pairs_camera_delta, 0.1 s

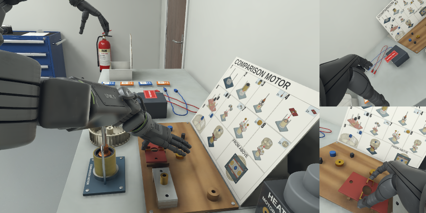R -7 117 642, -9 72 69, 99 1 12, 81, tips 16 2 105, 18 63 106, 4 129 86, -15 121 82, -33 105 69. L -265 -300 908, -4 92 40, -99 3 -16, 81, tips 13 10 103, 18 -89 104, 3 -90 105, -11 -90 102, -24 -88 86. Base. Camera 1266, 4 -92 -40

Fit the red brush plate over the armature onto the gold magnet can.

R: position x=-4 y=-49 z=-24 rotation rx=+0.0 ry=-0.1 rz=+0.0 grip=-14 thumb thumb_x=+0 thumb_y=+4 thumb_z=+1 index index_x=+0 index_y=-4 index_z=-1 middle middle_x=+0 middle_y=+0 middle_z=+1 ring ring_x=+0 ring_y=-1 ring_z=+0 little little_x=+0 little_y=+0 little_z=+1 | L: position x=+0 y=+0 z=+0 | base forward=+0 left=+0 turn_left=+0.0
